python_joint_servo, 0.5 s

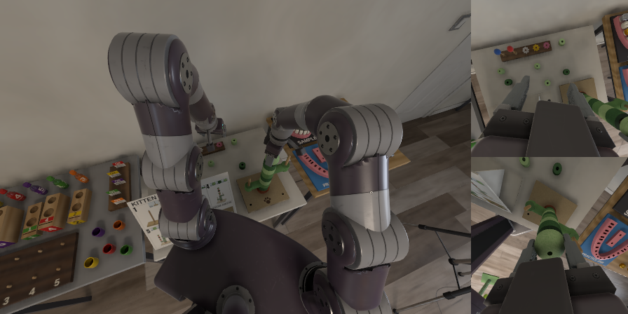R joints -34 38 1 97 0 44 -49, 426 57 341, 0 1 -100, 99 -14 0, 54. L joints 20 20 -10 141 -7 3 8, 413 317 382, 40 15 -90, 35 -94 0, 78. Torso joints 803. Base. Head 25 57. Camera 6 31 946, 50 23 -84, 42 -91 0
right.servo_j([-0.589, 0.658, 0.015, 1.692, 0.007, 0.769, -0.851])
right.gripper.move(0.054)
left.servo_j([0.344, 0.355, -0.177, 2.464, -0.124, 0.053, 0.136])
left.gripper.move(0.078)
torso.move(0.803)
base.move(0.000, 0.000, 0.000)
head.move(0.430, 0.990)

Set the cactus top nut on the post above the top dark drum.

right.servo_j([-0.587, 0.678, 0.028, 1.689, 0.008, 0.737, -0.854])
right.gripper.move(0.044)
left.servo_j([0.343, 0.356, -0.177, 2.462, -0.127, 0.054, 0.140])
base.move(0.000, 0.000, -0.001)
